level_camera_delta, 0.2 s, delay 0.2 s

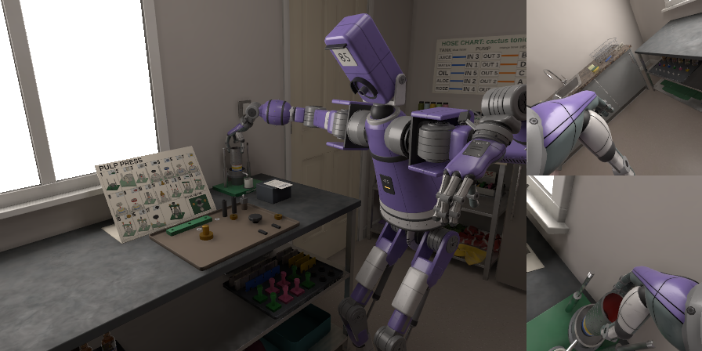R -149 415 1815, 0 100 0, -89 0 46, 52, tips 15 12 124, 24 79 125, 6 79 125, -10 42 56. L 370 289 687, 0 100 0, 84 0 55, 96, tips 15 12 123, 21 -106 124, 4 -106 125, -13 -107 122. Base. Camera 611, -1 29 96, 100 3 0

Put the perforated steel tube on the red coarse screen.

R500513500500500500485t501518498i499491499m500491498r500500500 L500500500 B500500500
